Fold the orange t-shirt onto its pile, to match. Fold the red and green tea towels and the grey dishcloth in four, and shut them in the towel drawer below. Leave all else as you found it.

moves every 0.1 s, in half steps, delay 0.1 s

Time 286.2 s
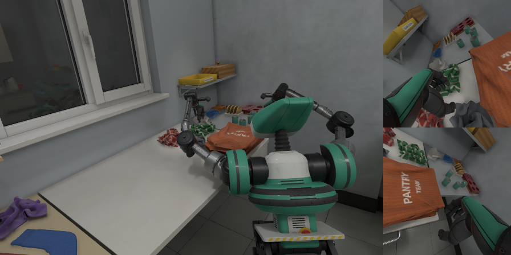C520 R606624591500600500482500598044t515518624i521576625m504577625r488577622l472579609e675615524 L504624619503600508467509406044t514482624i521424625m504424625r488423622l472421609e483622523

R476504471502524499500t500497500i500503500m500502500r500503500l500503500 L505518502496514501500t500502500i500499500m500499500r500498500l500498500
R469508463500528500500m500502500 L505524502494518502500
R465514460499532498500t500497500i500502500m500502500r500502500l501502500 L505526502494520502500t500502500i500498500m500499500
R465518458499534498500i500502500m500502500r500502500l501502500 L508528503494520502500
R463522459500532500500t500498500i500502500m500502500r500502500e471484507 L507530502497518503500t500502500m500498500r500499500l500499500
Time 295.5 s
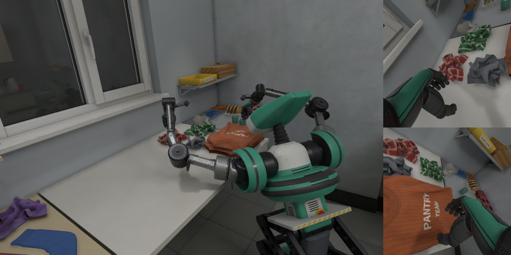C520 R569624599500600500458500591059t515510624i521584626m504584625r488585622l473587609e659605576 L455624578500600500526500403052t515486624i521419625m504420626r488419622l472417609e474624485

B533463585
B533463583
B531464580
B530466576
B527468570
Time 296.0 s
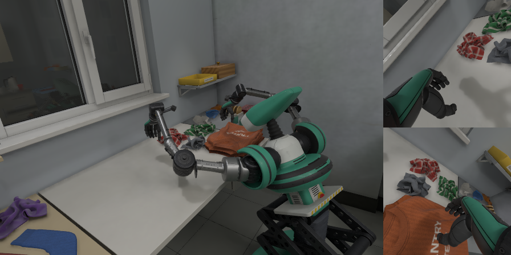C520 R539624605500600500433500574059t515510624i521584626m504584625r488585622l473587609e631605609 L436624551500600500553500415052t515486624i521419625m504420626r488419622l472417609e481624468

B525471564
B521475556
B518479547
B514483537
B510487528
